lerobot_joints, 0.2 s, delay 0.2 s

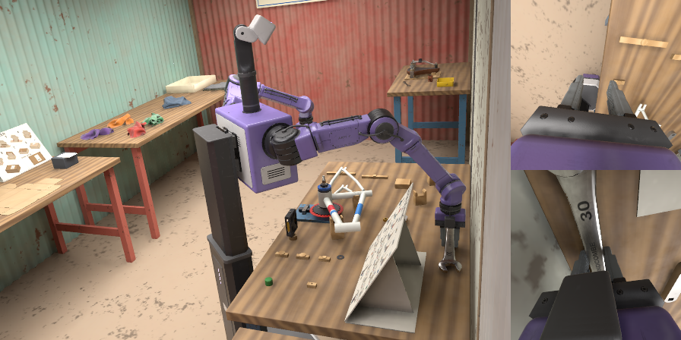R joints 104 24 0 66 2 -44 130, 552 -433 21, 0 0 -100, -71 71 0, 31. L joints 136 66 23 102 -55 -77 -96, 472 418 171, -1 0 -100, 65 -76 -1, 44. Torso joints 827. Base. Camera -534 -1578 933, 32 88 -35, 92 -38 -13
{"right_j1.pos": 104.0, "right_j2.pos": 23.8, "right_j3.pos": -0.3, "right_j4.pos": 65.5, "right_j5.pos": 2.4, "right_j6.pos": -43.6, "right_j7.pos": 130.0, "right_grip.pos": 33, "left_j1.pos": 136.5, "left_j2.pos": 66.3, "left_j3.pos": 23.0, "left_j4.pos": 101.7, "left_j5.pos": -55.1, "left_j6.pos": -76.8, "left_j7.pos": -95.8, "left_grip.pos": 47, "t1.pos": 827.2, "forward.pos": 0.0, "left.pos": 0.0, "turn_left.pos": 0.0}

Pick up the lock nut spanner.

{"right_j1.pos": 117.6, "right_j2.pos": 22.2, "right_j3.pos": -4.7, "right_j4.pos": 75.1, "right_j5.pos": 3.0, "right_j6.pos": -47.5, "right_j7.pos": 132.4, "right_grip.pos": 22, "left_j1.pos": 136.5, "left_j2.pos": 66.4, "left_j3.pos": 23.0, "left_j4.pos": 101.8, "left_j5.pos": -55.1, "left_j6.pos": -76.8, "left_j7.pos": -95.8, "left_grip.pos": 47, "t1.pos": 827.5, "forward.pos": -0.1, "left.pos": 0.0, "turn_left.pos": 0.0}
